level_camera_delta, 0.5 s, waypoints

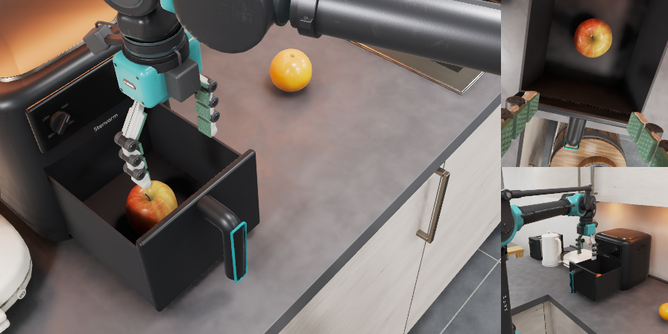R -119 591 571, 0 100 0, 67 0 74, 98. Camera 819, -3 74 68, 100 5 0

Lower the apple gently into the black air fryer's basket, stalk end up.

R503491497499500500500
